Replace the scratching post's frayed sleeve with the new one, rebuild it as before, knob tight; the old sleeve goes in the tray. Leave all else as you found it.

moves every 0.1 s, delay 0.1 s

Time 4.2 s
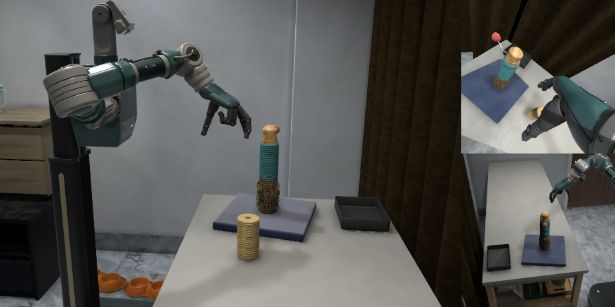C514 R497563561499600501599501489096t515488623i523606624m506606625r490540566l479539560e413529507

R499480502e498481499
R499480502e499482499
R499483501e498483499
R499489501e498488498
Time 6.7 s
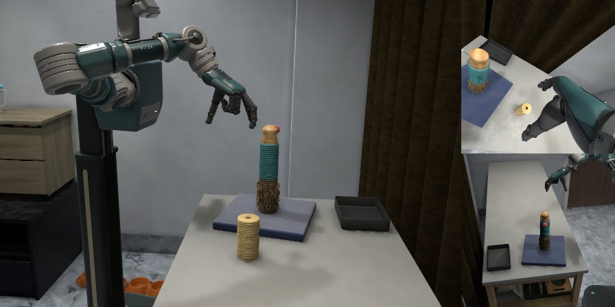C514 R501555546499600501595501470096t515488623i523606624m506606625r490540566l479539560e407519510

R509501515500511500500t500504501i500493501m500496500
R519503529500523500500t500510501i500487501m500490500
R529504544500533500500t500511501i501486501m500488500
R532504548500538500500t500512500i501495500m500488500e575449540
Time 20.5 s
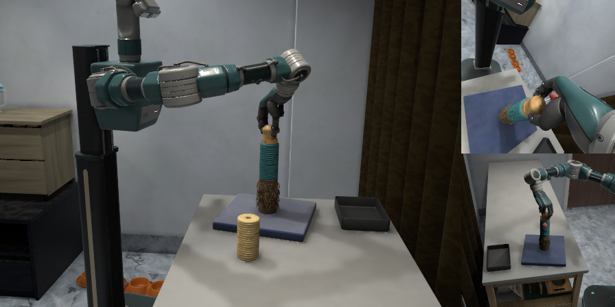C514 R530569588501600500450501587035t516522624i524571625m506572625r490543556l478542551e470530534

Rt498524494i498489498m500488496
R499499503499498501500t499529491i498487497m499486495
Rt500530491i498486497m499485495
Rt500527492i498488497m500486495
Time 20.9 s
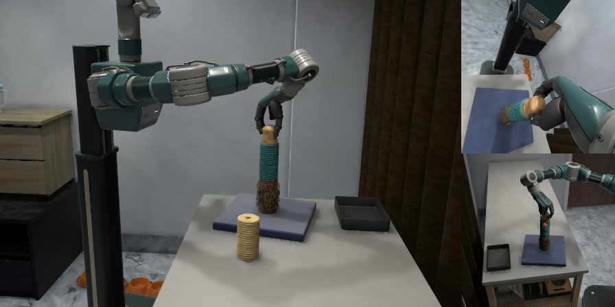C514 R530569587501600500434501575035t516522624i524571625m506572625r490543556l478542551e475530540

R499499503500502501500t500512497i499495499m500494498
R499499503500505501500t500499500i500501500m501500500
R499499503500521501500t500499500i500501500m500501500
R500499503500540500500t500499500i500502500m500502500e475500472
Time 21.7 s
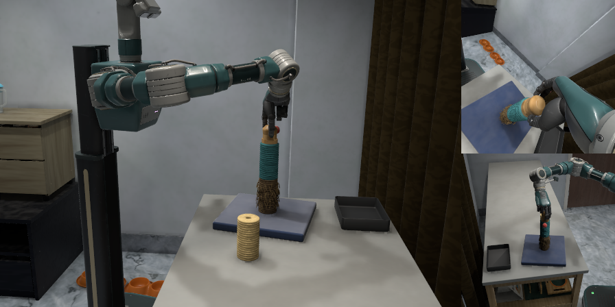C514 R530569588500600499515501599046t515516624i524577625m506578625r490543556l478542552e459528525

R500499503501555500500m500502500r500498507l500499504e468475484
R500499503501550499500r500500504l500499502
R500499502501546499500r500500502l501498504e482467500
R500499502501544500500t500501500r500500502
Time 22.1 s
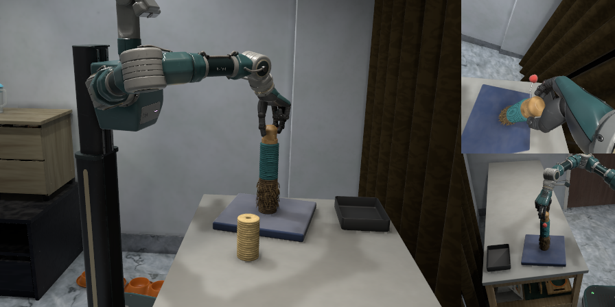C514 R530569588500600500570500571051t515514624i524580625m506580625r490541562l478540555e450520521

R500499502501543500500r500500502l501499503
R499500502500544500500r500500502
R500500501500546500500r500500502l500500502e512488513
R500499501500548500500
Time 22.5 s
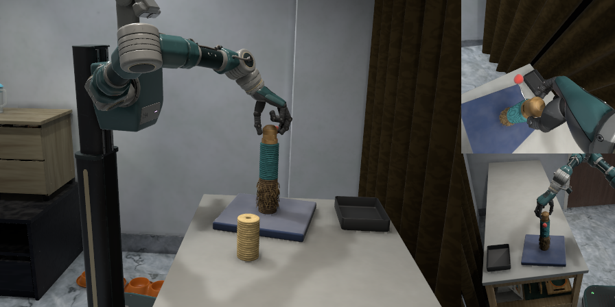C514 R530569588500600500599500511050t515514624i523580625m506580625r490541565l479539559e449507526

R500500502500552500500r500499501
R500499502500556500500
R500500502500558501500
R500500501500559501500e535488544
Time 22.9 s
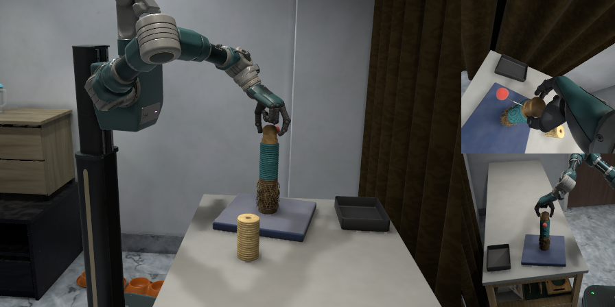C514 R531569588500600501581500441050t515514624i523580625m506580625r490540566l478539560e461501538

R499501501500559501500e532488547
R498500501499558501500
R497500501500558502500e527501540
R497500501500555502500
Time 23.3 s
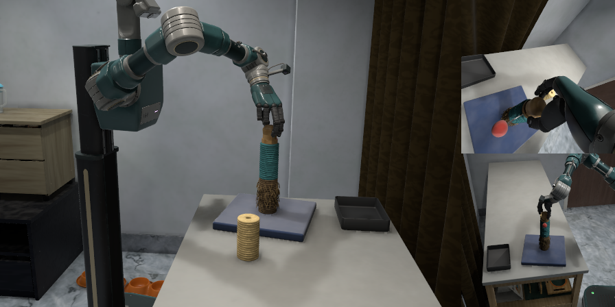C514 R531569587501600500514500401050t515514624i523580625m506580625r490540566l478539560e472499554

R498500501500537502500
hold
hold
R498499502500500500500
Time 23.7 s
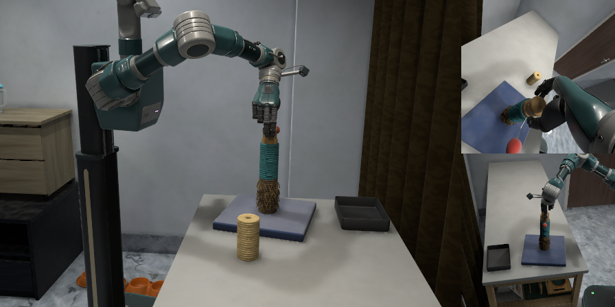C514 R531569587500600500482500402050t515514624i523580625m506580625r490540566l478539560e476500559

hold
hold
Rt500505500i500494500m500495500
R499500501i500490500
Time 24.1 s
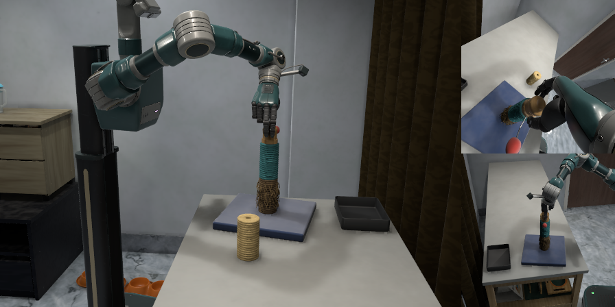C514 R531569588500600500482500402050t515515624i523580625m506579625r490540566l478539560e476500559

Ri500495500m500495500
Rt499504500i500495500m500495500
Rt499504500i500500499m500495500
Rt500506499i500496499m500497499l501500499
Rt502524494i499487497m500489496r500501498l501501498
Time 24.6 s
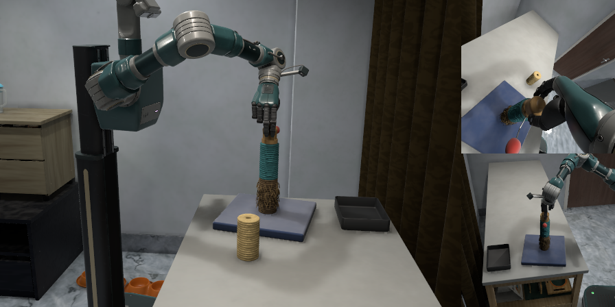C514 R530569587500600500482500402038t515520624i524572625m506573626r490540566l479539560e476500559

Rt504539485i498479494m499481492r500500497l501500497
R499500502500488500500t505543482i497477493m499478491r500500497l501500497
R500499501500467500500t505544481i497476492m499477491r500500497l501500497e487493485
R500498501500449499500i497475492r500500497
R500498501499442499500t504540483i497477493m500478492r500500497l500500498
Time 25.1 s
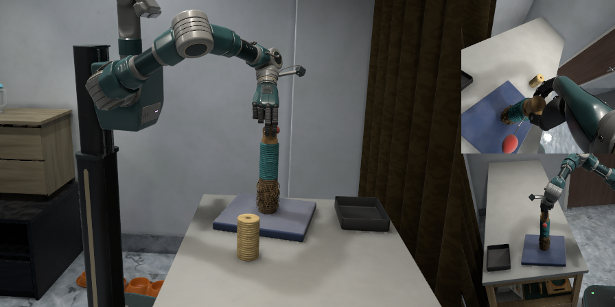C514 R531569588499600500510501400034t515522624i524571625m505572625r490540562l479539556e472498554

R500498502499441499500t504535487i497481495m500482494r500500497l500500498e472501459
R500498502500442499500t503529491i498485496m501486495l500500498
R500498502500442499500t502523494i499488498m501489497r500501497l500501498e466512455
R500498502500442499500t501519496i499490498m501491497l500501498
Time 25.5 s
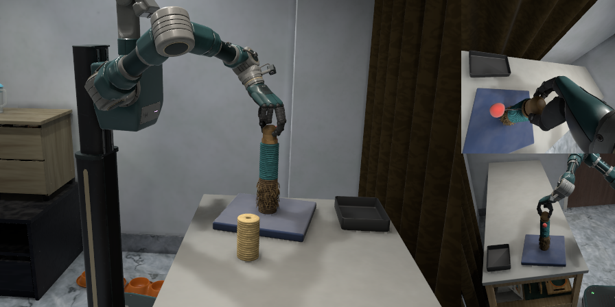C514 R530569588500600500579501438035t515521624i524571625m506572625r490540559l479539553e460501537

R500498502499443499500t501516497i499492499m500493498
R500498502500447499500t501513497i499493498m500494498r500501499l500501499e474524468
R499498501500450499500
R500499501500454500500t501519496i499491498m500492498r500502499l500501499
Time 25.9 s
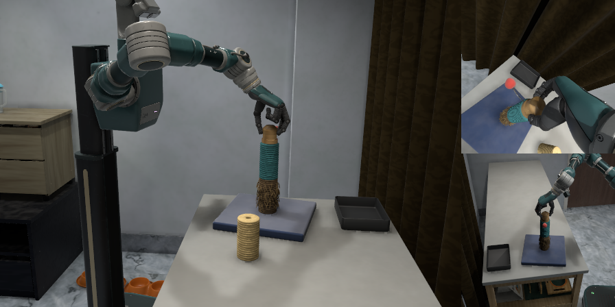C514 R530569588500600500600500510036t515519624i524570625m506572625r490541557l478541552e449509524

R500499501500456500500t502528492i498487497m500488496
R500499501500456500500t503538487i498482495m500483494
R499499501500455500500m500484494
R499499501500453500500t502537487
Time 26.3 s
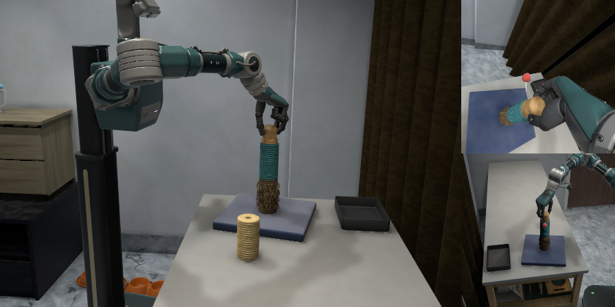C514 R530569588500600499575501566035t517520624i524570625m507571625r490543556l478541551e450520520

R499499501500449501500t501533489i497483495m499485494
R499499501500445501500t500529492i497486497m499487496
R499499502500442501500t500524493i498487497m499489496e539516526
R499500502500441501500t499521495i498489497m500491497
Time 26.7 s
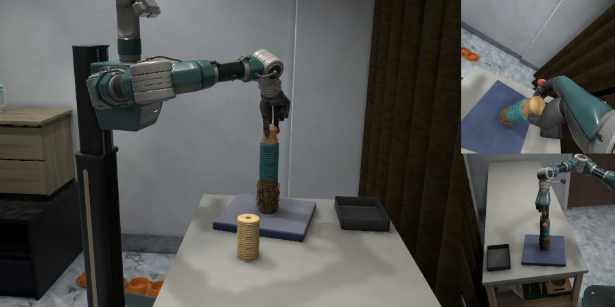C514 R530569588501600499514501599035t517521624i524570626m506571625r490543556l478541551e461529526

R499500502500440502500t498517496i499490497m500492497
R498500502500443502500t498516497i498491498m500493498e539503541
R498500502500461502500t498518496i498490498m500491497
R498499502499482501500t499526493i498486497m500488496
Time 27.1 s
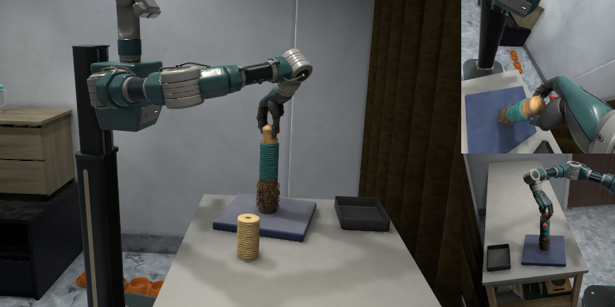C514 R530569588501600501441500580036t517520624i524571625m506571625r490543556l478541551e475530539

Rt500533490i498483496m500485495
Rt501533489
hold
Rt501530491i498485496m500486495
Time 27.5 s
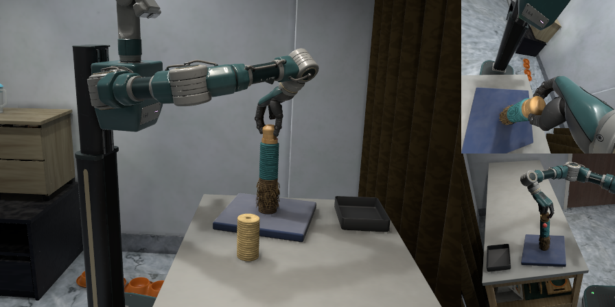C514 R530569588500600500435500576035t516521624i524570626m506571625r490543556l478541551e475530540

Rt501524494i498488497m500489497
R499500502500502500500t500509498i499495499m500496499
R499500502500507500500t500499500i500501500m500501500
R499500502500524500500i500501500
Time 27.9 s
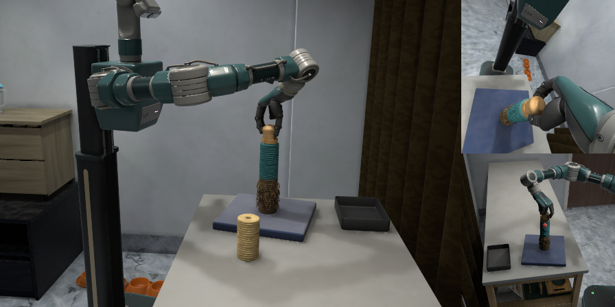C514 R530569588500600500436500577036t515519624i524570626m507572625r490543556l478541551e475530540

R500500502500543500500t500499500i500502500m500502500e473499470
R499499501500555500500t501499500i500502500m500503500
R499498501500557499500t501497500i500506500m500505500r500500501l500500501
R500498502501557499500t500495500i500507500m500506500r500500503l500499504e462489471
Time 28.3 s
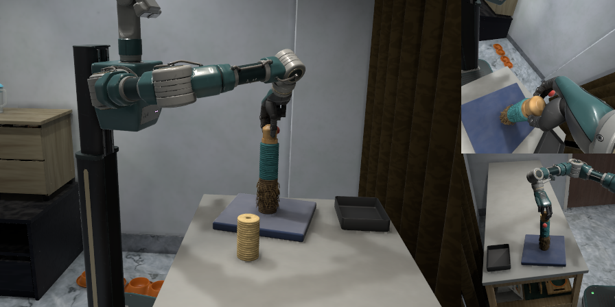C514 R530569588500600499498501600043t516517625i524574626m507575625r490543556l478542551e463529527

R501498502501557499500t500497500r500499504l500499503
R500498502501554499500t499499500r500498507l501498505e469475485
R500499503501550499500l501500503e475469493
R500499502501546499500i499500500r499500503l500500503
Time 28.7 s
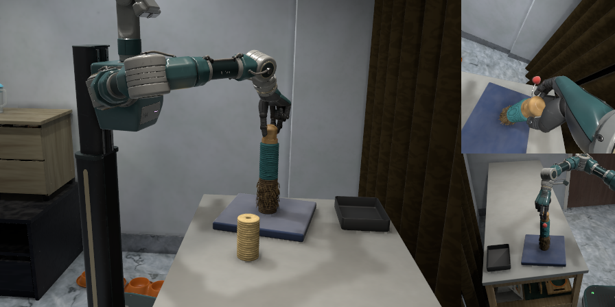C514 R530569588499600500566501575051t515514625i524580626m507580625r490541563l479540556e450520521

R500499502500544499500r500500502l500500502
R499499502500544500500r500500502e497470510
R500499503500545500500e504465518
R500499502501547500500r500499501l500500501
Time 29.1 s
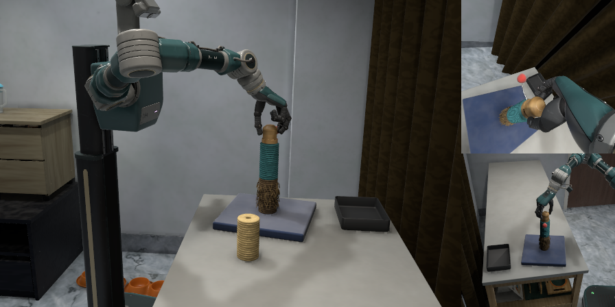C514 R530569588499600500595500531051t515514625i523579626m507580625r490541565l478540558e448511523

R500499501500549500500e517471529
R500500501500553500500
R500499501500556500500e530477542
R500500502500558500500l501499501
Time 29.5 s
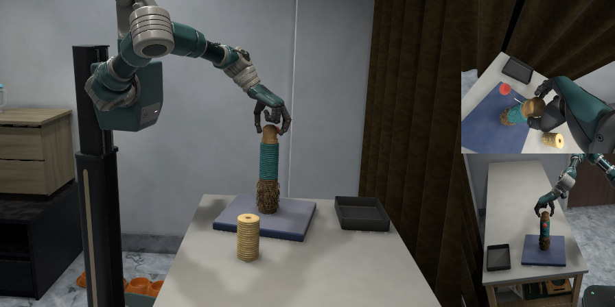C514 R531569588500600501589500454051t515514625i523579626m507580625r490540566l478540559e457497537

R499499501500558501500e532486548
R499501501500558501500
R498500501500558501500
R498501501500558502500e528507538
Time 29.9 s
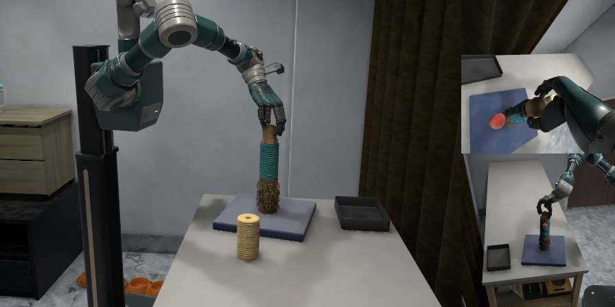C514 R531569588501600500539500408051t515514625i523579626m507580625r490540566l479539560e466493551

R498500501500548502500
R498500502500527501500
R497500502500509501500
hold
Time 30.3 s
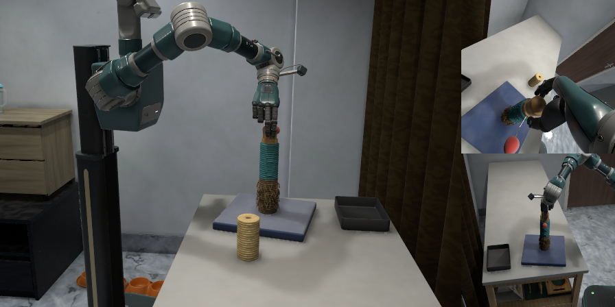C514 R531569588500600500487500401051t515514625i523579626m507580625r490540566l479539560e474495562

hold
R500500502t500502500i500498500m500497500
Rt500508500i500495500m500495500
Rt500507500i500495500m500495500
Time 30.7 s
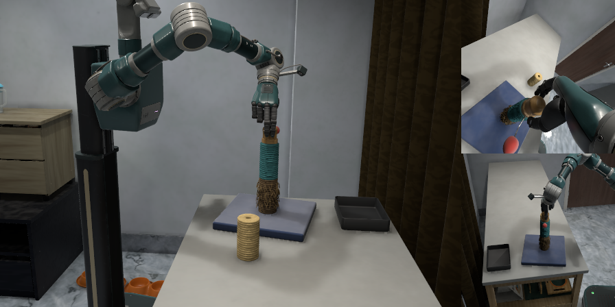C514 R530569588500600500487500401046t515516625i523577626m507577625r490540566l479539560e474496562

Ri500494500m500495500
Rt500504500i500494500m500499500
Rt501507499i500496499m499496499
Rt502524493i499489497m499488496r500501498l500501498
Rt504539485i498481494m499481493r500500497l501500497
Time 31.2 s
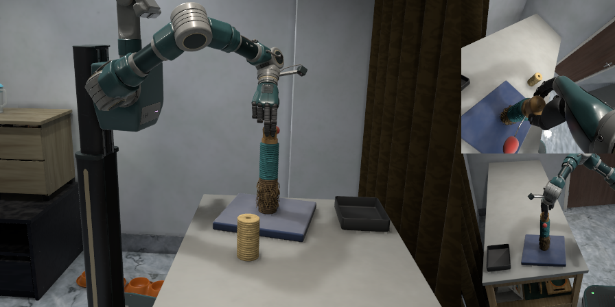C514 R530569588500600500487500401038t515521625i524573626m506574625r490540566l479539560e474496562

R499499501500498500500t503531489i498484496m500485495r500500497l501500497
R499499501500480500500t503531490i498483496m500483495r500500497l501500497
R500498501500459499500r500500497
R500498501500445499500t502529490i498484496m500484495r500500497l500500498e476493468
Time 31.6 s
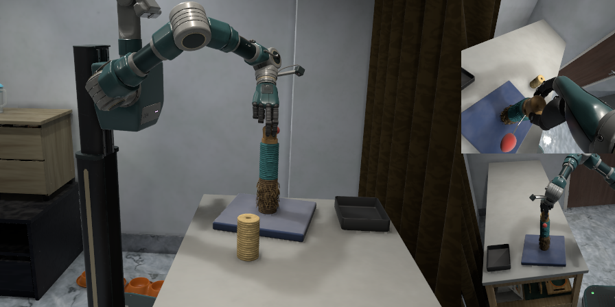C514 R530569588499600500513500401035t515523624i524572625m506573625r490540562l479539555e471495558

R500498502500442499500t502530490r500500497l500500498
R500498502500442499500e470503458
R501498502500443499500r500501497l500501498
R500498502499443499500t503529491i499486497m500486496l500501498e469516455
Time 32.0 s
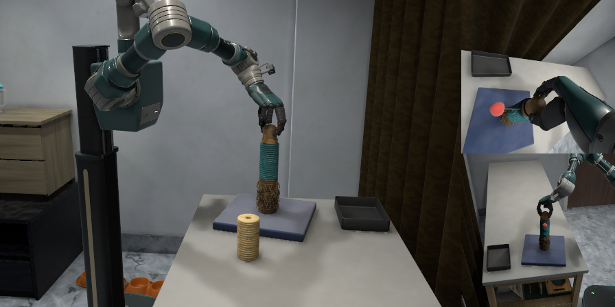C514 R530569588499600500580501440035t514522624i524571625m506573625r491540559l479540553e460495542

R500498502500443499500t503527492i499487497m500487496
R500498502500446499500t503526492i498488497m500488496r499501499l500501499
R501498502500450499500t503524493i498489497e479525470
R501498502500454500500t502523494i498490498m500489497r499501499l500501499
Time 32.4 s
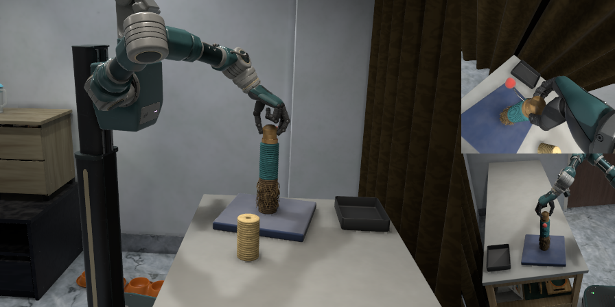C514 R530569588500600499599501510035t515521624i524571625m506572625r490541557l478541552e449504527

R501498502500456500500t502524494r500502499
R501498502501457500500t502528492i498489497m500489496e500541483
R500498501501457500500t501527492
R500498501501455500500t501526493i499490498
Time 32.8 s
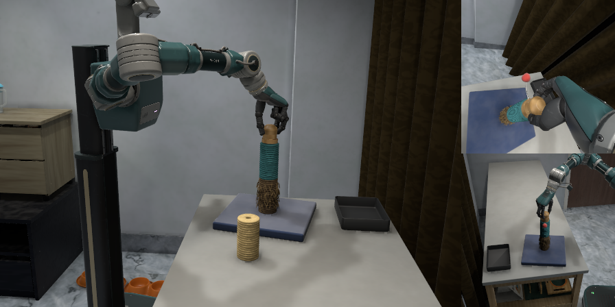C514 R530569588500600499581501559035t516521624i523571625m506571625r490543556l478542551e448513522

R500498502500453500500t501529491i499488497
R500499502501448501500t501533489i498486496m500487495
R500499502501444501500t500533489
R499499502501442501500e541516528
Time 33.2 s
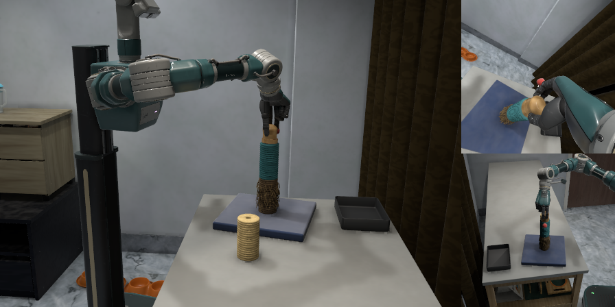C514 R530569588500600499526501596035t517522624i524571625m506572625r490543556l478542551e455526522

R499499503500442501500i498485496
R499499503500441501500e541503540
R499499503500448501500
R498499503500468502500
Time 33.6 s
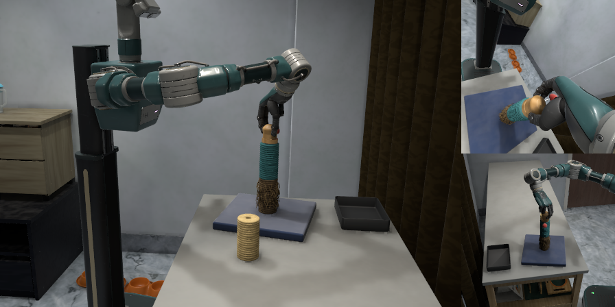C514 R530569588501600500443501582035t516522624i524572625m505572625r490543556l478542551e473530538

Rt499531490m501486495
R498499503500497501500
hold
Rt501529491i498486497
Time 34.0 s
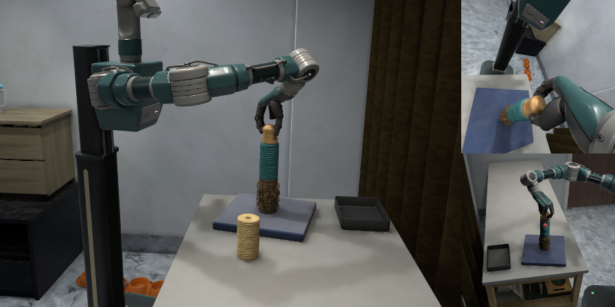C514 R530569587501600500434500575035t515522624i524571625m507573625r490543556l478542551e475530540

Rt501526492i498487497m500488496
R498499504500502501500t500512498i499494499m500494499
R499499503500506501500t499500500i500501500m500501500
R499499503500522501500t500499500
R499499503500541500500t500499500i500502500m500502500e476499472
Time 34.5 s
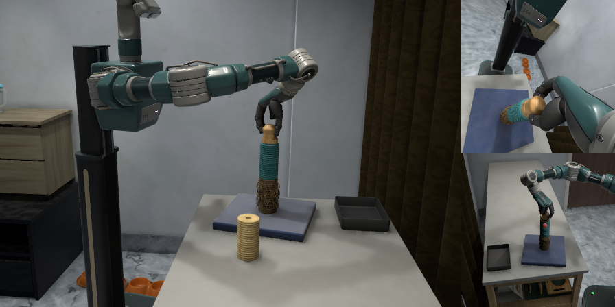C514 R530569588500600500438500579038t514520624i525572625m507574625r490543556l478542551e475530540

R499499502500555500500t500499500i500502500m500502500
R498498501501560500500t501498500i500504500m500504500e458491463
R499499502501560500500t501494500i499506500m500505500r500498504l500499504
R500499503501559500500t501495500i499504500r500499503l500499503
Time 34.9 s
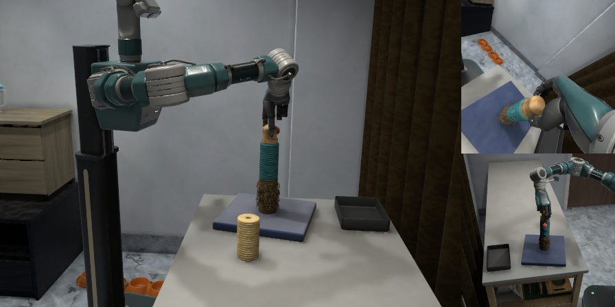C514 R530569588500600499518501598046t515516624i524577625m507577625r490542557l478541552e459527524

R500499503501555500500t500497500r500498507l501498506e468474485
R500499503501550499500i500501500l500500503
R499498502501546499500t500501500r500500504l500500503e482466500
R499500502501544500500r500500502l500500502
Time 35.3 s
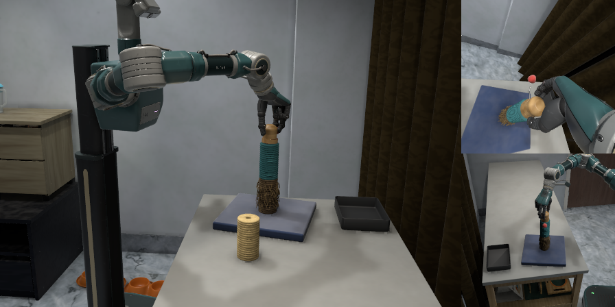C514 R530569588500600500577500563051t515513624i524579625m507579625r490541563l478540557e449516521

R500499502500543500500r500500502
R500500502500543500500
R500499501500547500500r500500502l500500501e514489514
R500500501500551500500
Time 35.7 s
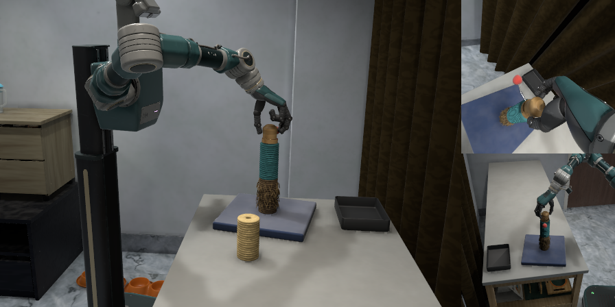C514 R530569588500600500599500517050t515514624i524579625m507580625r490541565l478540558e448508524

R500500501500555500500
R500499502500558500500l501499501
R500499502500560500500e535483543
R499500501500559501500
